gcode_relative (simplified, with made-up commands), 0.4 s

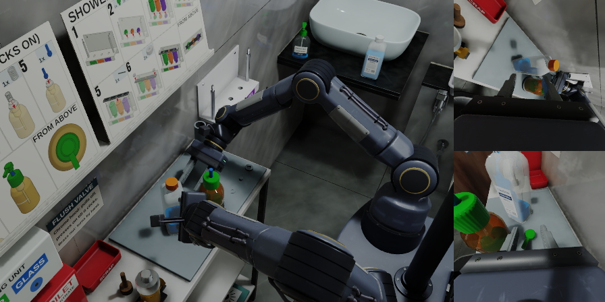R 617 -14 72, 12 85 -52, 99 -14 0, 46. L 521 167 194, 58 -41 -71, 31 -69 65, 55. Base. Camera 100 729 1098, 34 -63 -70, -88 -48 1

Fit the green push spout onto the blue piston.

T1 G91 G1 X-0.8 Y0.4 Z-2.4
